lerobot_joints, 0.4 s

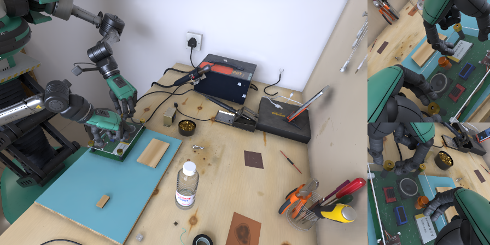R joints 49 24 -43 94 49 -71 -8, 548 -30 61, 1 -1 -100, 63 78 0, 47, tips 15 16 124, 24 78 125, 6 78 125, -10 41 65, -22 40 58. L joints 58 47 -65 116 34 -71 52, 502 94 64, 1 -1 -100, -97 25 -1, 21, tips 15 -29 125, 24 -65 126, 7 -64 126, -9 -40 66, -21 -39 59. Torso joints 217. Base. Camera 926 -399 558, -27 72 -64, 91 41 7
{"right_j1.pos": 49.0, "right_j2.pos": 24.3, "right_j3.pos": -43.5, "right_j4.pos": 94.2, "right_j5.pos": 49.3, "right_j6.pos": -70.9, "right_j7.pos": -8.0, "right_grip.pos": 49, "right_thumb_x.pos": 14.6, "right_thumb_y.pos": 16.3, "right_thumb_z.pos": 124.3, "right_index_x.pos": 24.1, "right_index_y.pos": 78.3, "right_index_z.pos": 125.1, "right_middle_x.pos": 6.3, "right_middle_y.pos": 78.3, "right_middle_z.pos": 125.0, "right_ring_x.pos": -9.6, "right_ring_y.pos": 40.8, "right_ring_z.pos": 64.7, "right_little_x.pos": -21.7, "right_little_y.pos": 39.8, "right_little_z.pos": 57.9, "left_j1.pos": 58.2, "left_j2.pos": 46.6, "left_j3.pos": -65.4, "left_j4.pos": 116.4, "left_j5.pos": 34.4, "left_j6.pos": -70.7, "left_j7.pos": 51.9, "left_grip.pos": 22, "left_thumb_x.pos": 15.4, "left_thumb_y.pos": -28.8, "left_thumb_z.pos": 124.8, "left_index_x.pos": 24.3, "left_index_y.pos": -64.8, "left_index_z.pos": 125.7, "left_middle_x.pos": 6.7, "left_middle_y.pos": -64.3, "left_middle_z.pos": 125.7, "left_ring_x.pos": -9.5, "left_ring_y.pos": -40.1, "left_ring_z.pos": 65.7, "left_little_x.pos": -21.5, "left_little_y.pos": -38.9, "left_little_z.pos": 59.5, "t1.pos": 217.5, "forward.pos": 0.0, "left.pos": 0.0, "turn_left.pos": 0.0}

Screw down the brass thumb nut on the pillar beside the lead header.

{"right_j1.pos": 48.4, "right_j2.pos": 24.5, "right_j3.pos": -43.7, "right_j4.pos": 93.8, "right_j5.pos": 49.1, "right_j6.pos": -70.1, "right_j7.pos": -8.5, "right_grip.pos": 50, "right_thumb_x.pos": 14.7, "right_thumb_y.pos": 15.2, "right_thumb_z.pos": 124.7, "right_index_x.pos": 24.0, "right_index_y.pos": 78.6, "right_index_z.pos": 125.2, "right_middle_x.pos": 6.3, "right_middle_y.pos": 77.8, "right_middle_z.pos": 125.0, "right_ring_x.pos": -9.6, "right_ring_y.pos": 40.8, "right_ring_z.pos": 64.8, "right_little_x.pos": -21.3, "right_little_y.pos": 39.8, "right_little_z.pos": 57.1, "left_j1.pos": 58.2, "left_j2.pos": 46.3, "left_j3.pos": -65.5, "left_j4.pos": 116.1, "left_j5.pos": 34.2, "left_j6.pos": -70.9, "left_j7.pos": 52.0, "left_grip.pos": 19, "left_thumb_x.pos": 15.4, "left_thumb_y.pos": -31.8, "left_thumb_z.pos": 124.8, "left_index_x.pos": 23.8, "left_index_y.pos": -61.7, "left_index_z.pos": 125.7, "left_middle_x.pos": 6.7, "left_middle_y.pos": -61.8, "left_middle_z.pos": 125.7, "left_ring_x.pos": -9.5, "left_ring_y.pos": -40.1, "left_ring_z.pos": 64.9, "left_little_x.pos": -21.3, "left_little_y.pos": -38.9, "left_little_z.pos": 59.5, "t1.pos": 217.1, "forward.pos": 0.0, "left.pos": 0.0, "turn_left.pos": 0.0}
